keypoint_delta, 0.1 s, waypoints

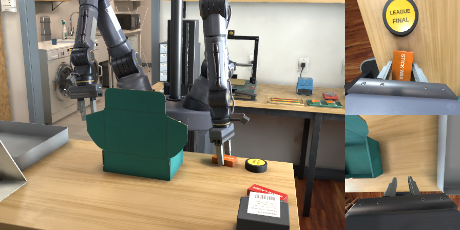R -308 408 1374, 10 98 -17, -95 14 27, 30. L 196 531 1286, 12 99 -7, -51 0 -86, 55. Base. Camera 549, 0 28 96, 100 -1 0

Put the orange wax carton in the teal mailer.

R501499500499501500499501500 L501500500502500506495500496 B501500500
